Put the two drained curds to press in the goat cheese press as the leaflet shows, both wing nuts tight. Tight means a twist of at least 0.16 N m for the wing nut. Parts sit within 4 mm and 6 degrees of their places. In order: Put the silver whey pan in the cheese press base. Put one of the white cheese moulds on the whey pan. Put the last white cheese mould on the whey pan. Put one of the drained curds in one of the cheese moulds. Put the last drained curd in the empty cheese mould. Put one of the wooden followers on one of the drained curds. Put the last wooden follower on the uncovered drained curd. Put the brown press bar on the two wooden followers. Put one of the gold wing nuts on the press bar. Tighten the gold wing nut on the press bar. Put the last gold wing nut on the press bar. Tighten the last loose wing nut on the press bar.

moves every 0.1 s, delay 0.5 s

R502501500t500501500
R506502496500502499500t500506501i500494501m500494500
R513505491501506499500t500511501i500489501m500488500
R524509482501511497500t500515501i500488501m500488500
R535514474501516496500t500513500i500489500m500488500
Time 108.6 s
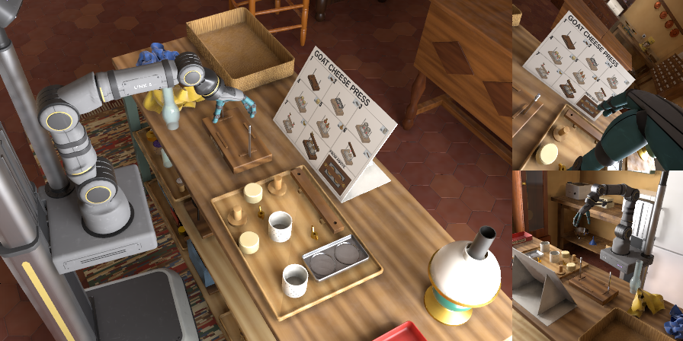C548 R493745514500600500595500531081t513490603i518589604m503589605e398709481

R541519468501520494500t500511500i500489500m500488500
R543526467501522493500t500512500i500489500m500488500
R543529467500522493500t500506500i500490500m500489500
R543530467499523493500t500504500i500495500m500495500
R544529467499523492500t500503500i500496500m500496500
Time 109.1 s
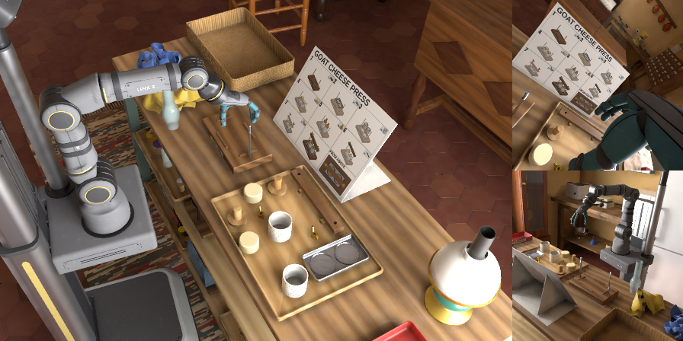C548 R498747510503600501597497523063t513502605i518577606m503578605e399709481

R544530467499523492500t500501500m500499500
R543533468498522492500t501509498i500492498m500496499
R540537470498523493500t500502500i500498500m500499500
R538542472497523493500i500501500
R536545474497523493500
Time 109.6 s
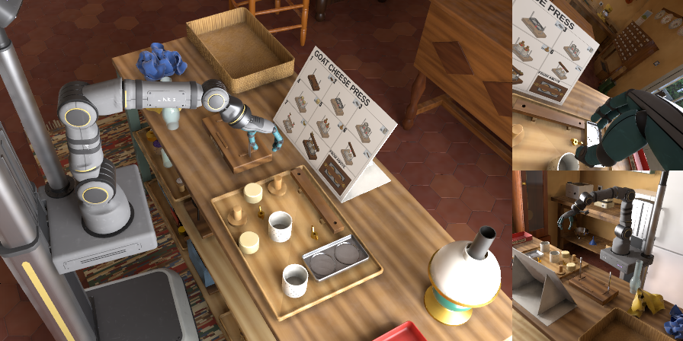C548 R516757496512599499599488491037t513514605i518563606m503563605e409709484

R535547475496523493500m500501500
R534548476496523493500
R533549477495523493500
R533550478494522494500
R533550478494522494500
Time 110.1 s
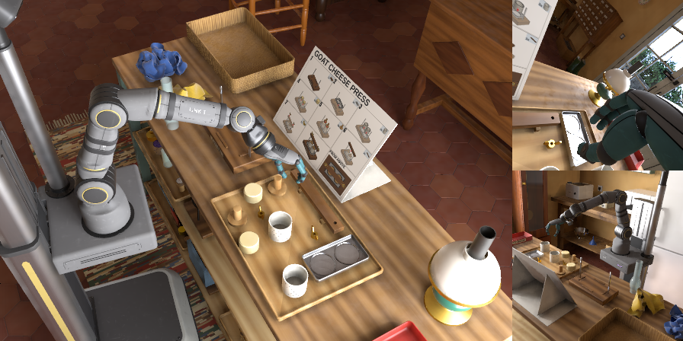C548 R534772482520598491588478458030t513518604i518560605m503561605e425713486

R533550478494523494500
R530547480495520495500
R527542482495516496500
R520531487496511498500
R512518493
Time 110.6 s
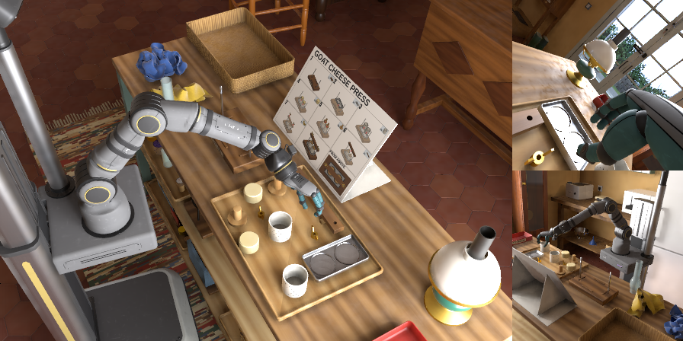C548 R548793471523595477567468433032t513517605i518561605m503562605e446725493

R506507498499502499500
R503503500
hold
Rt500501500
R504506502t500506500i500495500m500495500
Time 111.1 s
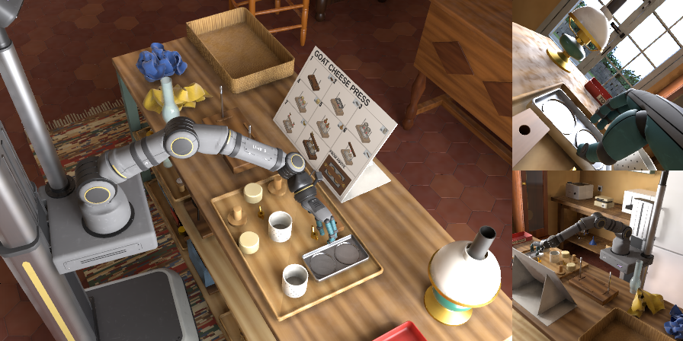C548 R558810463520592465547460421032t513517605i518561605m503562605e463748496

R506514504500499500500
R507520506t500505500i500495500m500495500
R507523505t500505500i500495500m500495500
R505519503500499500500t500504500i500495500m500495500
R504512501t500505500i500495500m500495500
Rt500505500i500495500m500495500
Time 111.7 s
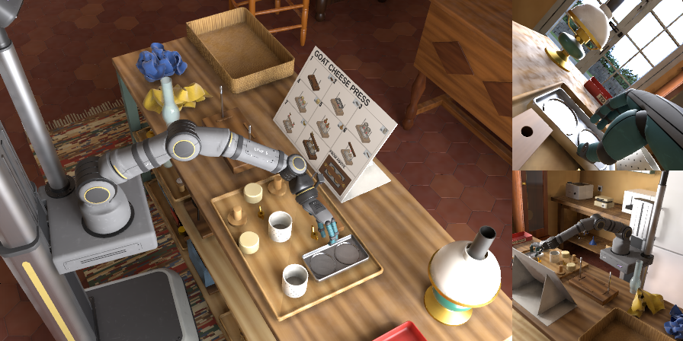C548 R558811462521591465546459421030t513519605i518560605m503561605e464751496

Rt500505500i500495500m500495500
Rt500505500i500499500m500495500
Rt500505500m500495500
Rt500505500m500494500
Ri500498499m500499499
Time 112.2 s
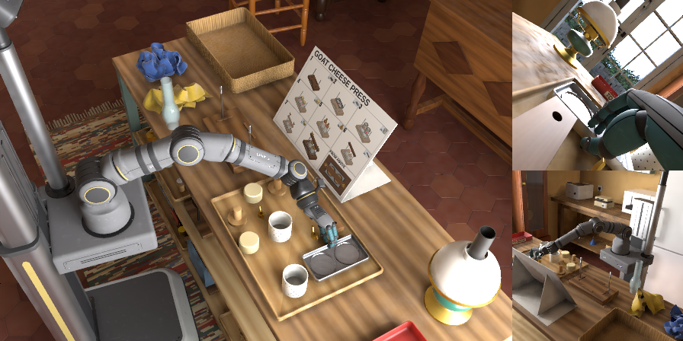C548 R560818464521591465547459421014t513526605i518552605m503553605e466756497

Rt500509497i500492498m500497498
Rt502519491i499486495m500493496
Rt503527485i499482492m501489494
Rt503525485
Rt503525486i500481491m501488494
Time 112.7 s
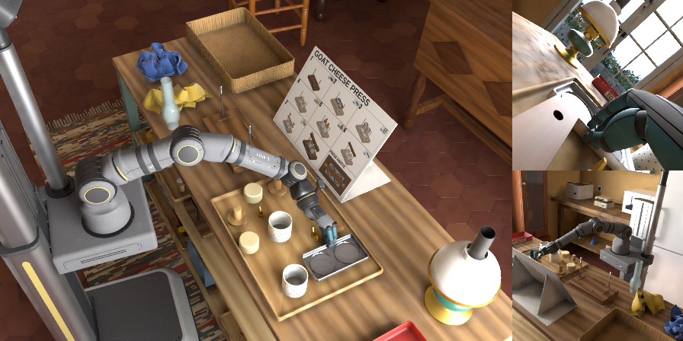C548 R560819464521591465547459422003t513533605i518550606m503547606e466756497

hold
hold
hold
hold
hold
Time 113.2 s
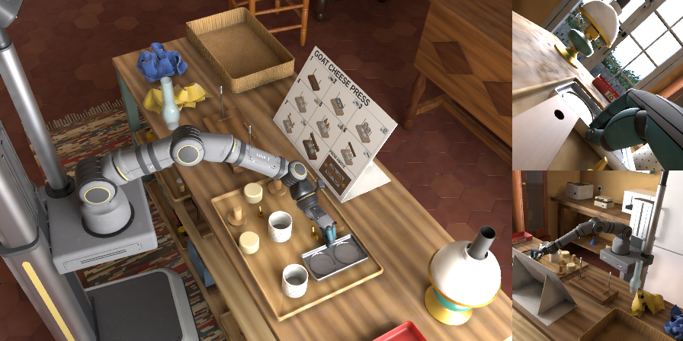C548 R560819464521591465547460422000t513537603i514547605m504546605e466756497

R505502501
hold
hold
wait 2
R503492500
R503480500
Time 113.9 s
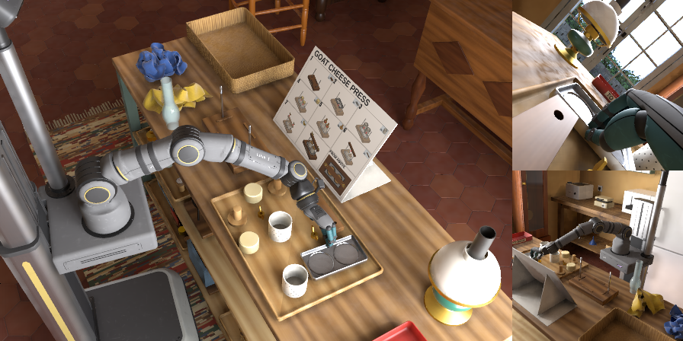C548 R560819464521591465547459421000t514537603i517547605m504545605e466756497

R503462501500498500500
R502448501500495500500
R502437501499492500500
R503434501499491500500t501524487i499480490
R504439503499492500500
R505452508500493500500
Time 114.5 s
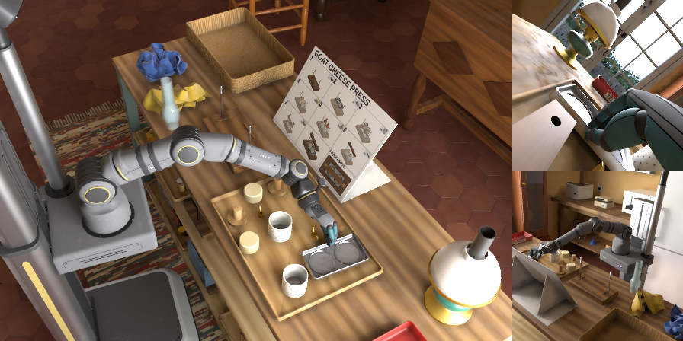C548 R561816464521591465547460421000t514537603i517547605m504545605e465755496

R505483519500493500500
R504511531500492500500
R502525546499492500500e493495514
R498521557499491500500
R495504563499491500500
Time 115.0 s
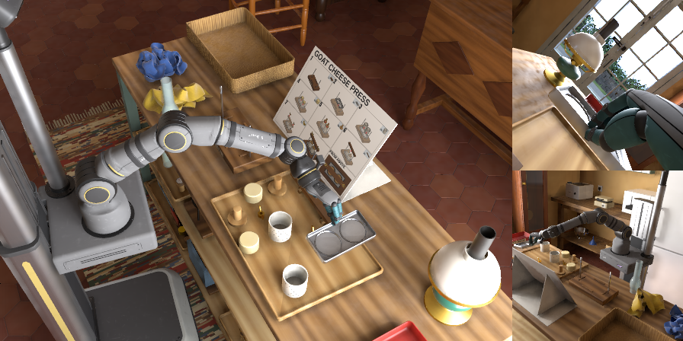C548 R561790465525591467555459427000t514537603i518547605m504546606e459740494

R493487564500491500500
R492473561500490500500
R491465558500490500500
R490459555500490500500
R489456553500491500500t502523488m500488493
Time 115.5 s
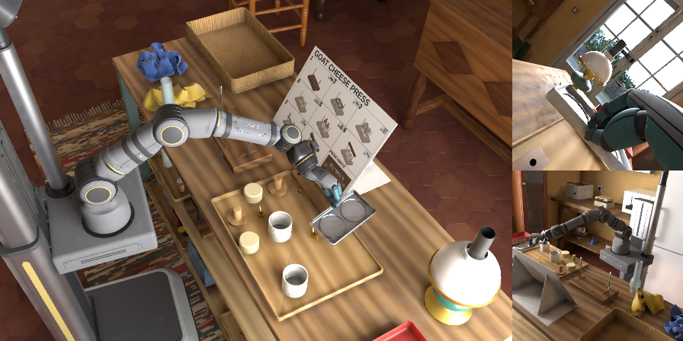C548 R561791479528591470563459434000t514537603i519547605m504546606e457738498

R488453549500491500500
R486451546500491500500
R484448543500491500500
R482446540500490500500
R479444535499490500500
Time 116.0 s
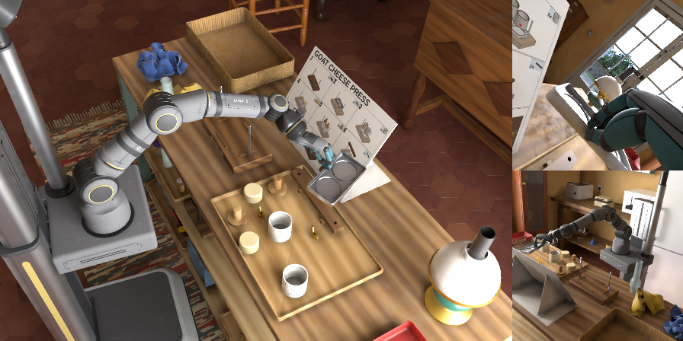C548 R557780506532591475572459444000t514537603i519547605m504546606e451734505

R476443528499490500500
R471442518500491500500
R466444507500491500500
R461449492500491500500
R457456478500491500500
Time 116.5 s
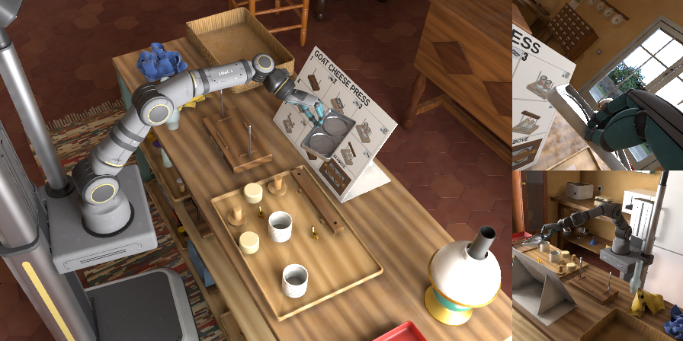C548 R550758526536591480579459454000t514537603i519547605m504546606e445729507

R456465464500491500500
R457474455500491500500
R459483448500491500500
R460490445500491500500
R461498442500491501500
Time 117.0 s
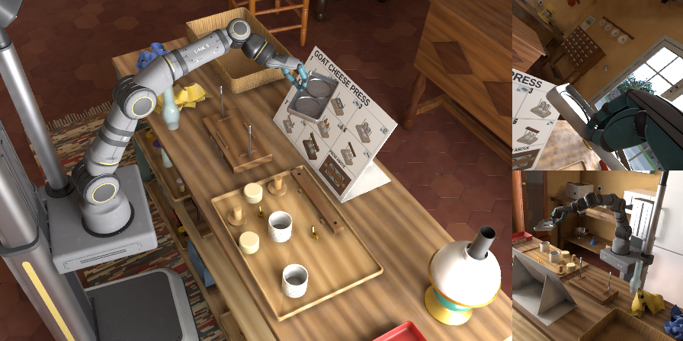C548 R536733533539591485585459467000t514537603i519547605m504546606e434720503

R463505443500490501500
R468516447500491501500
R474527458500492500500
R488538482500492501500
R502543508500492501500
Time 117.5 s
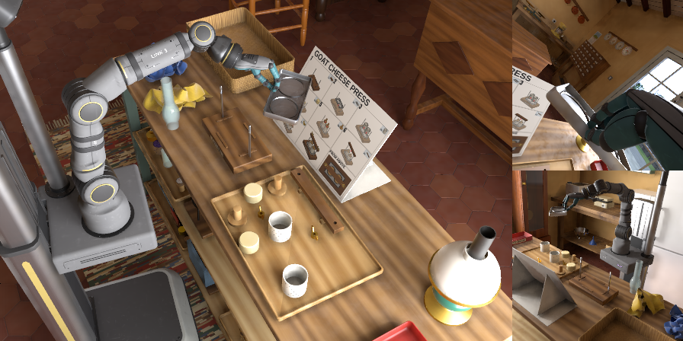C548 R516721514541591490588458479000t514537603i519547605m504546606e409709486

R515544531499492501500
R522541545500491500500
R524537552500491500500
R525534556500490500500
R525533558500490500500
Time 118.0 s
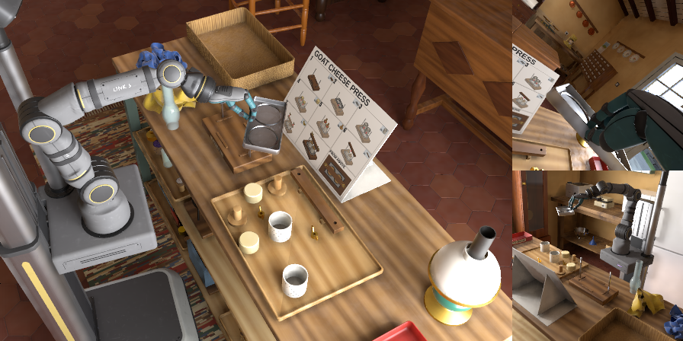C548 R502729494542591496590458491000t514537603i519547605m504546606e388712473

R525532559500490499500t502522489m501487492
R524532559501491499500
R523531559501491499500
R521532560501490499500
R520532560501490499500
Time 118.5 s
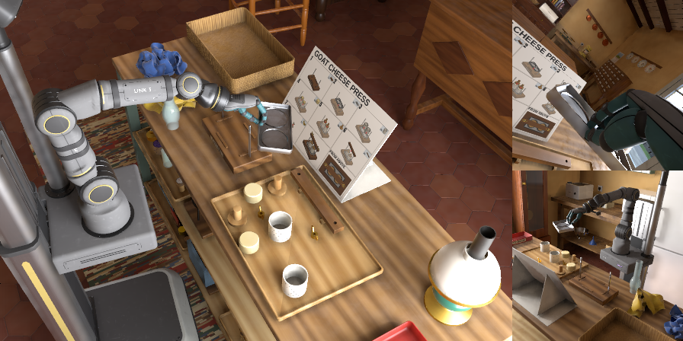C548 R511746512541591501591459504000t514537603i519547605m504546606e398709479

R517533560501490499500
R514534560500490499500
R508537559500490499500
R502539557500490499500
R492542552501491499500t501523488i497480489
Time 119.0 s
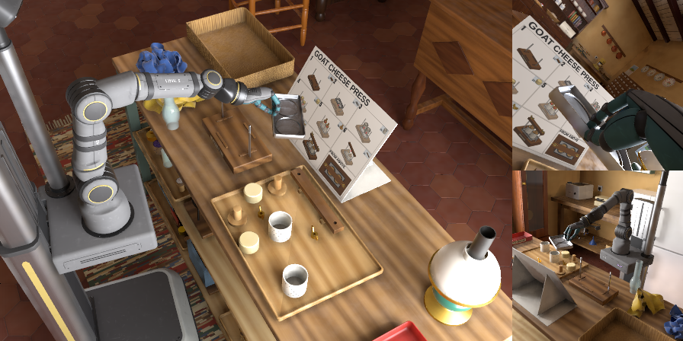C548 R520761538541591507590459516000t514536604i519547605m501544605e416710489

R481543545501491499500
R467543532501491499500
R455541517501490499500
R446537502501490500500
R442532490501490500500
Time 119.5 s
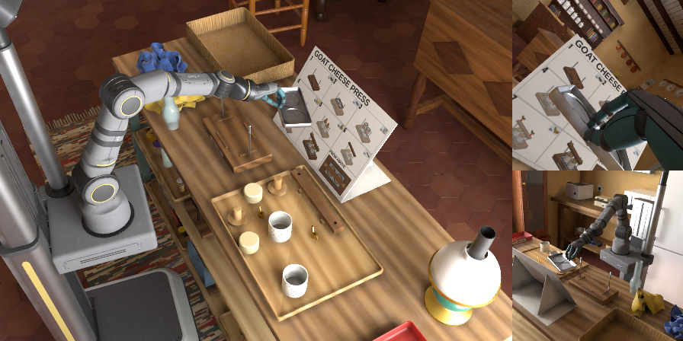C548 R525777564539591513586459530000t514536604i519546605m501544605e431717501

R441527480500493500500
R445522476500496500500t500523488
R462514481
R482507489
hold
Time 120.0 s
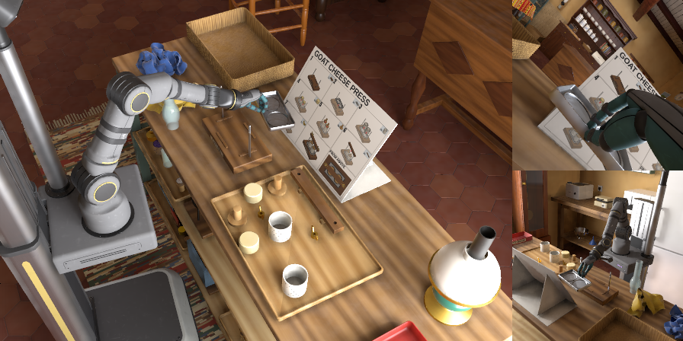C548 R510795576538591519581458541000t514536604i519546605m501544605e432720506

hold
hold
R489504493
R479507487
R480507488
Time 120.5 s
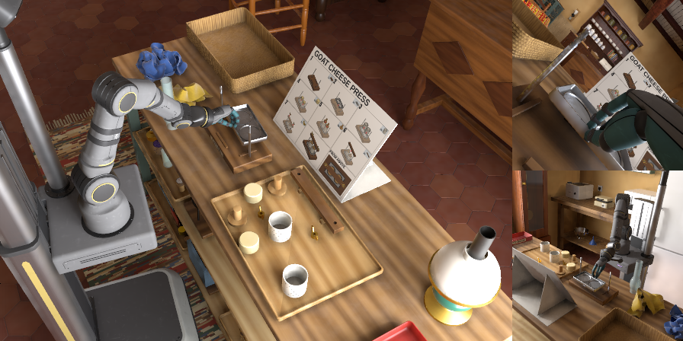C548 R489803569536591521578458546000t514535604i519546605m501544605e426715501

R490504493
Rt499523489i498479489m503488493
hold
hold
Ri499480489m499491495
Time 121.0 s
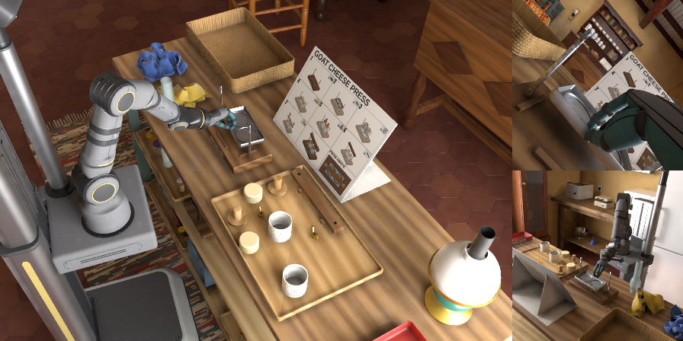C548 R485804567536591521578458546000t514535604i519546605m501544605e424714500

hold
R500501500
Rt501525488m499490494
hold
Rt503524488i499482490m500487492
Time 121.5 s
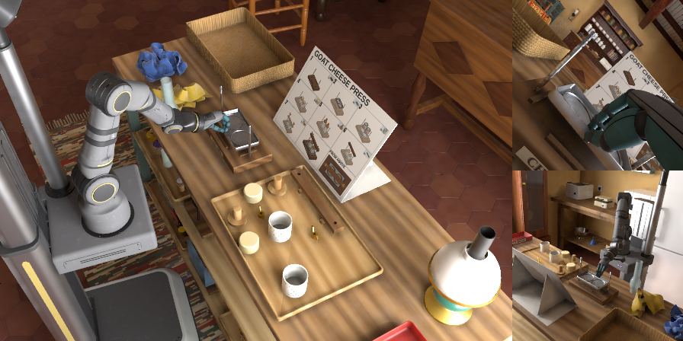C548 R482805565536591521578458546000t513535604i517545605m506544605e423714499

hold
hold
R501501500501503499500
R500503502501508499500t505524488
R498504504500512499500
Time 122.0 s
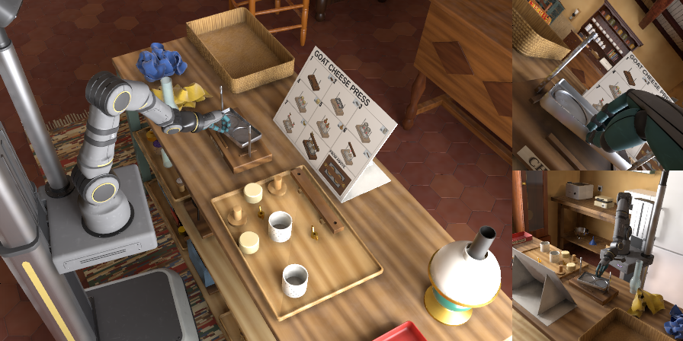C548 R482805565536591521578458546000t510535604i518544604m503547606e423714499

R497505504500514500500
R497506503500513500500
R498507502500509500500
R499507501
R500507501
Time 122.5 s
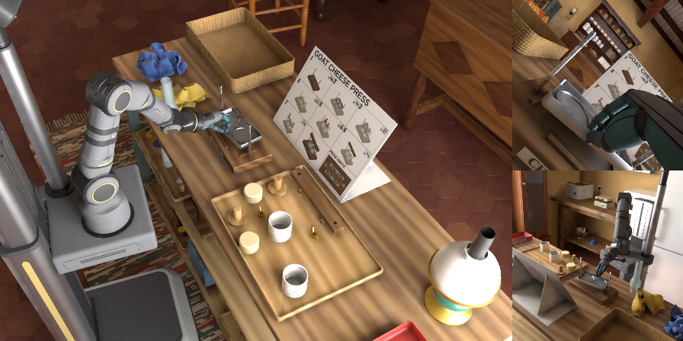C548 R482805565538590521579457543000t510535604i517545604m503546606e423714500

R501508500
R501508500
R501507500
R501504500
hold
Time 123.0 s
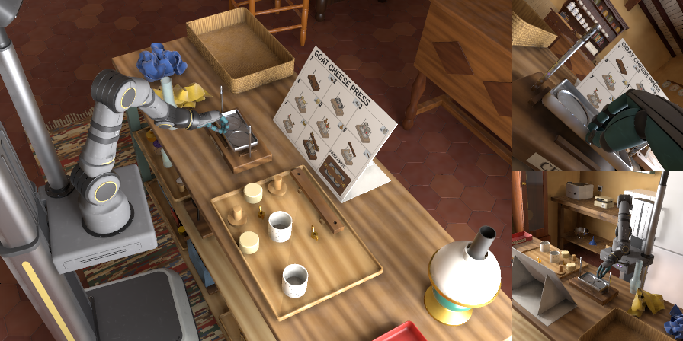C548 R481808567540590514585457530000t511535604i517545604m503546606e425716505

hold
hold
R501501498500499500500t506524488m501487492
R501501497500498500500
hold
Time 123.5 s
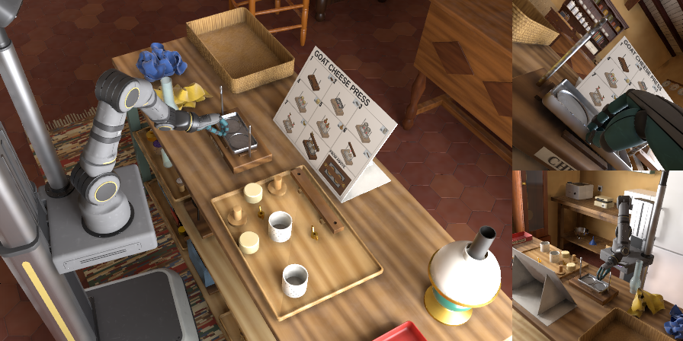C548 R481810567540590514585457530000t511535604i517545604m503546606e426717506

Rm497489494
R502500499
hold
Rt506524488m499487493
R501502500t504519492i500486493m500490495
R501501500t501507498i500495498m500497498
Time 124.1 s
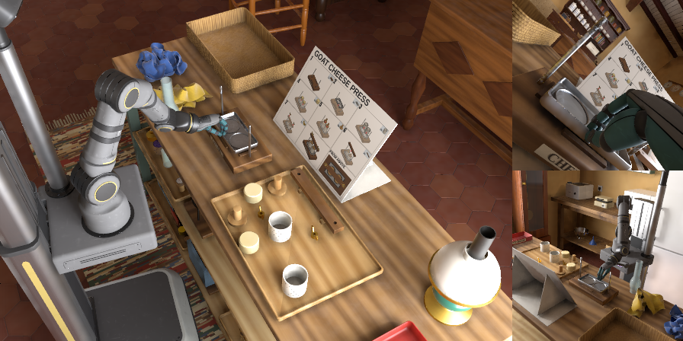C548 R480810566540591514585458532000t512535604i517544604m508546605e426717506

Rt500499500i500501500m501500500
Rt501499500m501501500
R502500500t501498500i500501500m501502500
Ri500502500
R501499500t501494499i500506500m500505499
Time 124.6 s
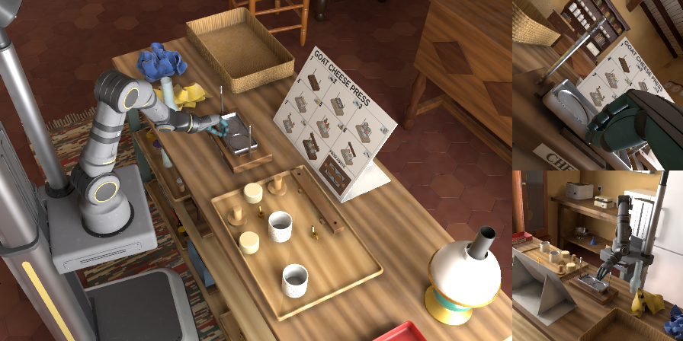C548 R481810566540590515585457532000t512535604i516545604m503546606e426717505

R501492500t501487499i501512500m500510499
R501481499t501483499i501517500m499512499
R500465498499500503500t500482500i501519500m499513500
R497452496498500506500t500482501i501519501m499515501
R494446487497501509500t500482501i500518501m500518501
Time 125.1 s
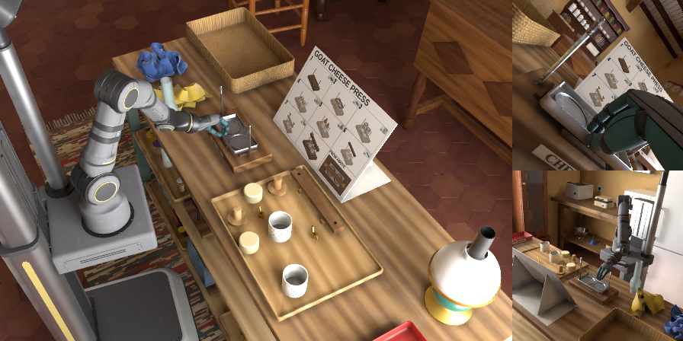C548 R481810566540590515585457532005t511531605i516548605m504549606e426717505

R494449475496501511500t501484501i500517500m500520500
R500459459496501512500t501486499i500512499m500518499
R509470448496500512500t500490498
R518480441497500512500i500502499
R524488439496501512500
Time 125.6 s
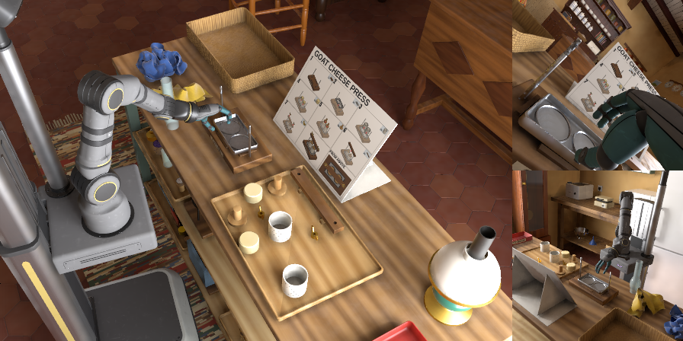C548 R480797565537592513586461532050t512508605i518573606m503568606e419713499

R528494439496501512500t500499500
R531500439495501513500
R534506440496501513500
R538511442496501512500
R540517444497501509500
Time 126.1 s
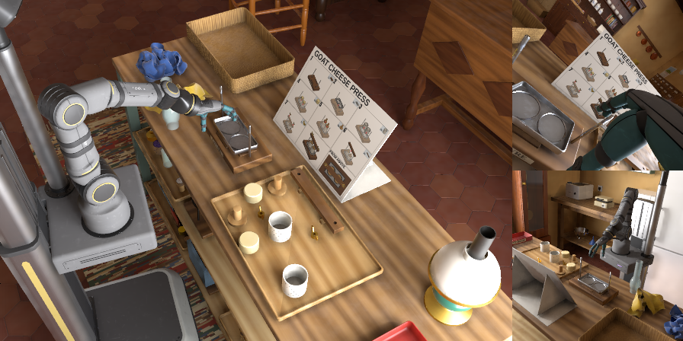C548 R481781545521598507592478532081t513490603i518586605m503589605e401709482

R543522446
R543526448499500502500
R543526449
R544525451e534509535
R545525451e541514531
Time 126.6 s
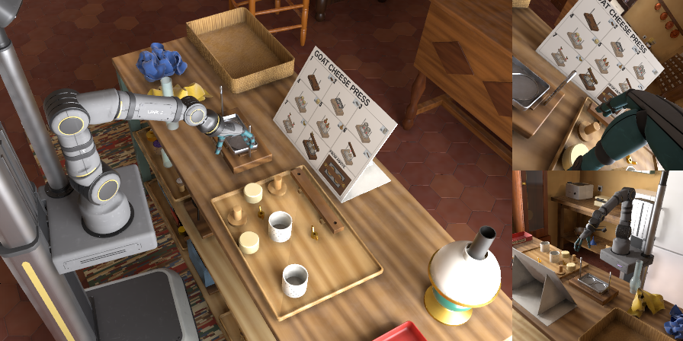C548 R494782519503600502595497531081t513490603i517585606m503589605e404709477

R543524451e542516519
R538522451500500498500e540516505
R530521456
R524520464
R515515477
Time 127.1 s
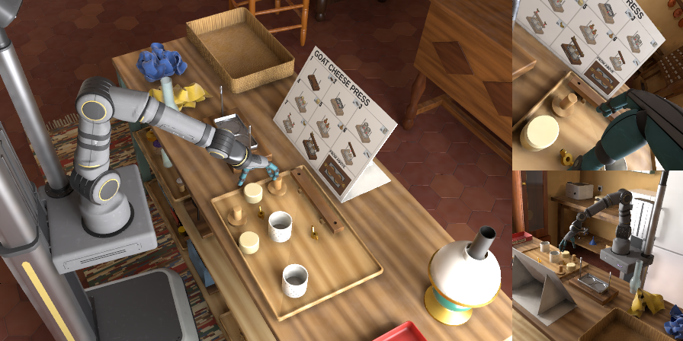C548 R511792497498600501595501532081t513490603i517585606m503589605e418711490

hold
R503503496
R502502500
hold
R502503500t500504501i500501500m500498500
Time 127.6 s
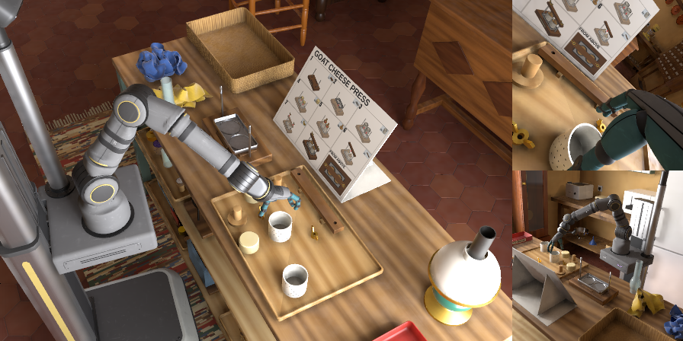C548 R525801478500600501595500532081t513490603i517585606m503589605e438720495

R502511499t500509501i500495500m500492500
R501521497499501500500t500513501i500491500m500488500
R501524497i500491499m500488500
R501519498t500508499i500492499m500493500
R502511499t500498499i500502500m500495500
Rt500499500i500499500m500499500
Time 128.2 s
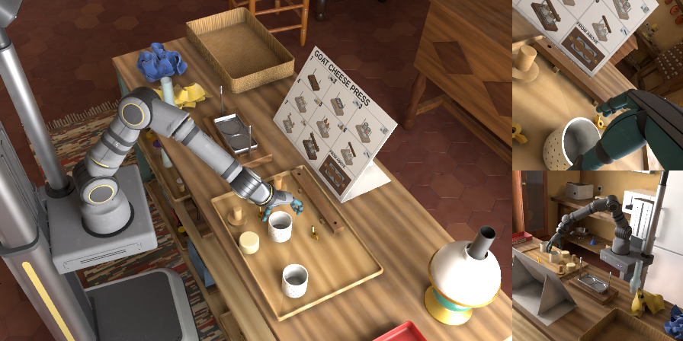C548 R526802476500600501595500532081t513491604i517585606m503588605e441721494

Rt500507501i500494500m500498500
Rt500515501i500489500m500497500
Rt500516501m500496500
Rt500517500i500489500m500494500
hold
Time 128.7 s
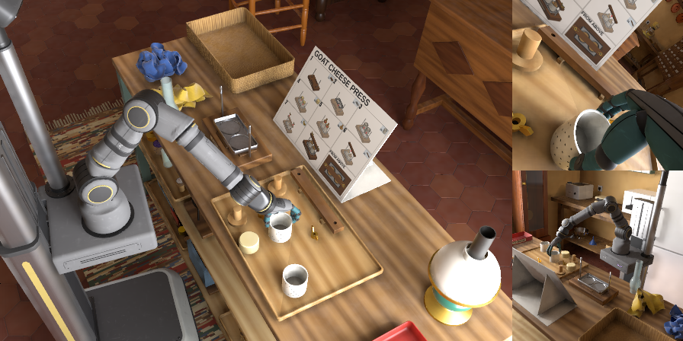C548 R526809475500600500595500531063t513501605i517577605m503575605e444723494

R502501500
R502494501t501516499m500494499
R501484504
R501475517500498500500
R499470532500497500500
R498471548500496501500
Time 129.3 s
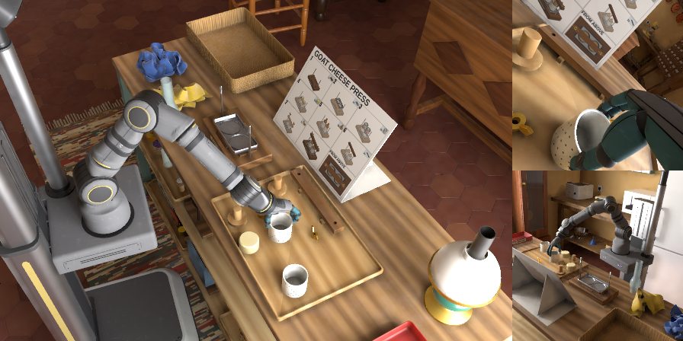C548 R526810475500600500595500531059t513503605i518574605m503575605e444723494

R496474556500496501500e469486511
R493477560500495500500e469487510
R488478560500495500500
R477480555500495500500
R466485548500495500500
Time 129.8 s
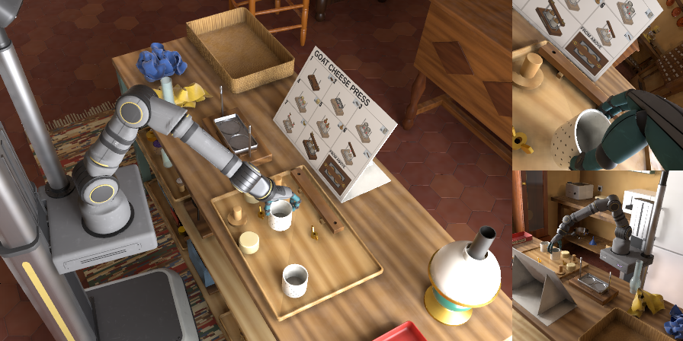C548 R526801482500600500594500533059t513503605i518574605m503574605e439721495

R457493543500495500500
R452500540500495501500
R451506540500495501500
R451508541500495501500
R453508543501495501500
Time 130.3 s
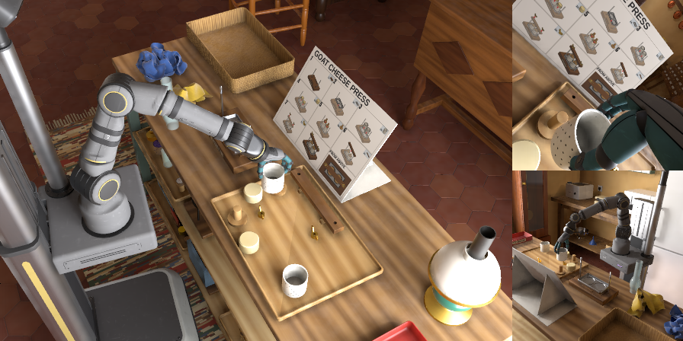C548 R519790508500600499592500539059t513503605i518574605m503574605e428716500

R455506546501494500500
R458505549501494500500
R462505552500495500500
R477502554500495501500
R495500556500496501500
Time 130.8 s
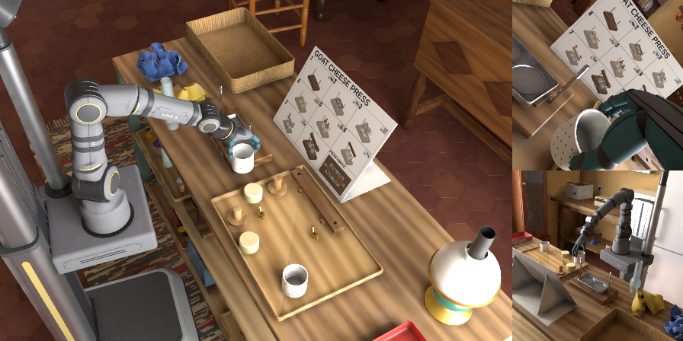C548 R496790525500600499589500546059t513503605i518574605m503574605e413710487

R517497555500495501500
R531498554500495501500
R533506552501495500500
R525516550501495500500
R510523543
